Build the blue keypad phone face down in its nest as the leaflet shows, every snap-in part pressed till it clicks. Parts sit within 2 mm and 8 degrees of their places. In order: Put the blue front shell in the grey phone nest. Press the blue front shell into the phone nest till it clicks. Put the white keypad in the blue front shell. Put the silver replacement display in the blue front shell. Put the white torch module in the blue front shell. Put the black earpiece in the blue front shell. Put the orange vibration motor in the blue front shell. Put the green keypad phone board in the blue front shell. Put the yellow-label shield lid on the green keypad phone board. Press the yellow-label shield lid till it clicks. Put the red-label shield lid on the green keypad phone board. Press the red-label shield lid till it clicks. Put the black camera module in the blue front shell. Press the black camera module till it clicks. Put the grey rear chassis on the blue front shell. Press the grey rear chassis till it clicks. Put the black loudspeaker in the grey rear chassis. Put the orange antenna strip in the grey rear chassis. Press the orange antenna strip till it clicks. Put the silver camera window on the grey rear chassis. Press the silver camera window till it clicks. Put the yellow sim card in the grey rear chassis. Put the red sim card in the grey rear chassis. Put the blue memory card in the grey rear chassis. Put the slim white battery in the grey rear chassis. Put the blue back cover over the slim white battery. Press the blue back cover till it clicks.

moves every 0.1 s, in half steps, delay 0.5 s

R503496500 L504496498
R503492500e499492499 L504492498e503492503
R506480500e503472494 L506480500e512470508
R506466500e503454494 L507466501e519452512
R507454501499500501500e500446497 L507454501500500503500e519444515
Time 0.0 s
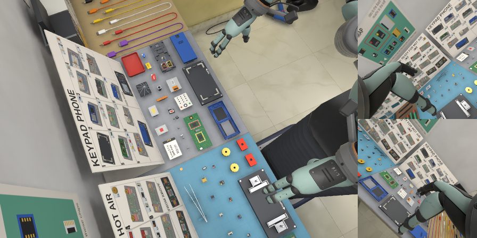C570 R530644359500600500411500455080t513490603i518589604m503590605e605590419 L546620264500600500589500545080t513510603i518411604m503410605e610584214

R506446500e499444499 L507446501e519440515
R503446500e496446499 L503446500e516444515
R501454499e493454502 L501456499500500500500e510452512
R501460499e492458503 L500462497e509458511
R501460499e494458503 L500460497e509458508
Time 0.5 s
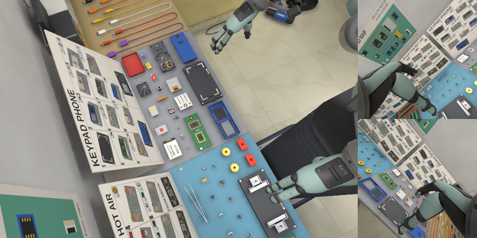C570 R530639359500600500410500455080t513490603i518589604m503590605e606585418 L547615265500600500589500545080t513510603i518411604m503410605e613578215

R501458499e494458503 L504458498e509458508
R504458498e494458503 L504458498e508458510
R504456498e494460503 L504458498e508458510
R503458500e493462502 L503460500e506460508
R501462499e493462502 L501462499e505462507
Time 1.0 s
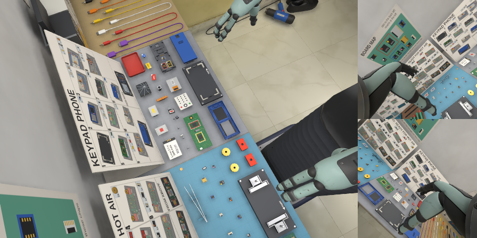C570 R531626359500600499411500455080t513490603i518589604m503590605e606571419 L547602265499600500589501545080t513510603i518411604m503410605e618563219

R501462499e493462502 L500464497e505462507
R501462499e493460502 L501464496e505460507
R501466499e492460500 L503468497501500499500e503462506
R504478498e492468500 L504480498e500472503
R504492498e494484497 Le499488501
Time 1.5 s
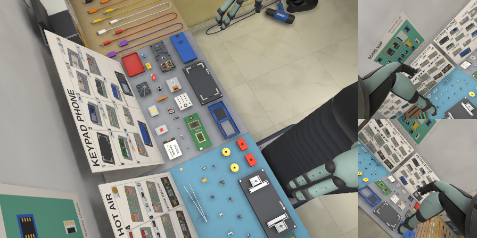C570 R531615359500600499411500455080t513490603i518589604m503590605e605559419 L547591265499600500589501545080t513510603i518411604m503410605e621551221

R501498499501500499500e497498497 L501498499
hold
hold
hold
B500499501
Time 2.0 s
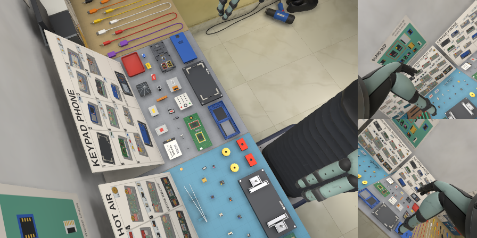C570 R530608359500600499411500455080t513490603i518589604m503590605e603548420 L547584264500600500589500545080t513510603i518411604m503410605e622541222

B502491507
B504479516
B506468526
B509458534
B511449540
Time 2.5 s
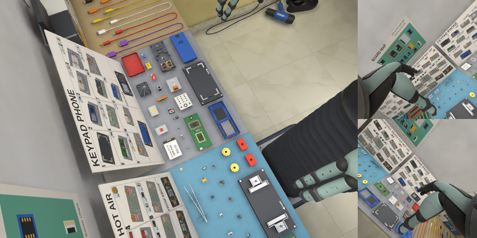C570 R530608359501600500411501455080t513490603i518589604m503590605e603548419 L546584264500600500589500545080t513510603i518411604m503410605e622541222

B512444544
B512442545
B512444545
B512448542
B510454536
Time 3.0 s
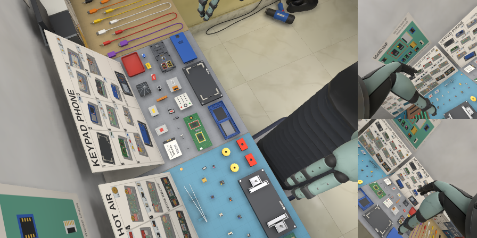C570 R516608359500600500415500447080t513490603i518589604m503590605e586548426 L541584267500600501585500553080t513510603i518411604m503410605e619541231

B507464529
B505476520
R513492498500500503500 B503487509
hold
R511492494
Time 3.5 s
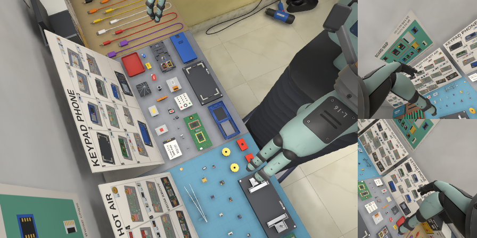C570 R488609360501600500425501434080t513490603i518589604m503590605e547548436 L528584273500600500575500566080t513510603i518411604m503410605e613541249

hold
hold
hold
hold
hold
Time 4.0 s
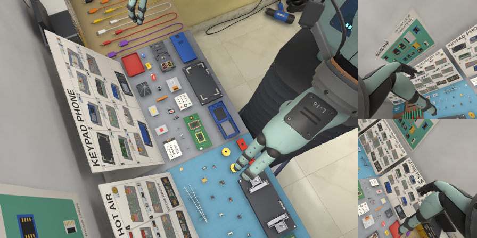C570 R481608359500600500428500430080t513490603i518589604m503590605e533547438 L525584273500600500572500570080t513510603i518411604m503410605e610541256

hold
hold
hold
R503500500
R501512501503498497500
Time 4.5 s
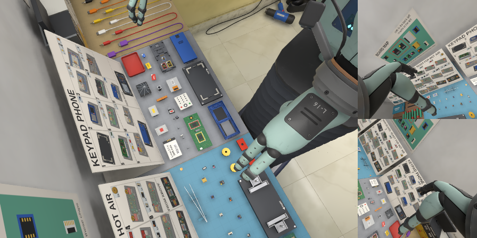C570 R480609359500600500428500430080t513490603i518589604m503590605e532548438 L524584274500600500572499570080t513510603i518411604m503410605e609541256

R503530500507496495500
R508548497511494494500e460532496
R514566494515492492500e446550497
R517580494517490491500e440562492
R521594492519490491500
